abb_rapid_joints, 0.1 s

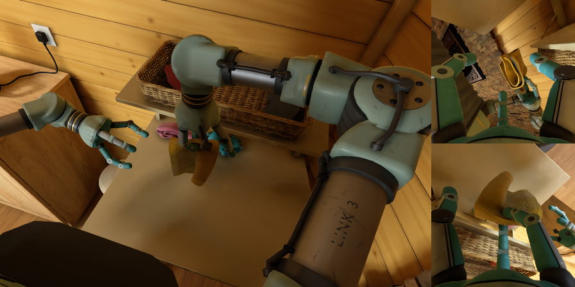R joints 106 21 -103 104 128 -94 18, 475 -55 391, 5 0 -100, -1 100 0, 58, tips 0 -88 145, 11 3 148, -11 7 149. L joints 41 50 -55 90 151 -68 -156, 472 130 286, 0 -95 -31, 100 -1 0, 100, tips 0 58 147, 50 -29 146, -50 -29 146. Torso joints 498. Base. Camera 118 -174 874, 60 13 -79, 29 -95 7
T_ROB_R: MoveAbsJ [105.9,21.3,-103.1,103.9,128.1,-94.4,18.3], vmax, fine, tool0;
T_ROB_R: g_MoveTo 58.2;
T_ROB_R: Set_thumb [0.0,-87.5,144.7];
T_ROB_R: Set_index [10.7,2.7,147.8];
T_ROB_R: Set_middle [-10.9,6.6,148.5];
T_ROB_L: MoveAbsJ [41.1,49.5,-54.8,90.3,150.8,-67.8,-156.3], vmax, fine, tool0;
T_ROB_L: g_MoveTo 99.6;
T_ROB_L: Set_thumb [0.0,58.0,146.7];
T_ROB_L: Set_index [49.6,-29.2,146.2];
T_ROB_L: Set_middle [-50.1,-29.2,146.4];
Set_torso [497.8];
Set_base [0.0,0.0,0.0];

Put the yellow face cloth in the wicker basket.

T_ROB_R: g_MoveTo 43.5;
T_ROB_R: Set_thumb [0.0,-86.9,144.6];
T_ROB_R: Set_index [6.7,3.6,146.7];
T_ROB_R: Set_middle [-7.5,4.4,146.5];
T_ROB_L: MoveAbsJ [41.1,49.5,-54.9,90.2,150.8,-67.9,-156.3], vmax, fine, tool0;
T_ROB_L: g_MoveTo 100.1;
T_ROB_L: Set_thumb [0.0,58.4,146.6];
T_ROB_L: Set_index [49.8,-29.5,146.2];
T_ROB_L: Set_middle [-50.0,-29.5,146.1];
Set_base [0.2,0.0,0.0];
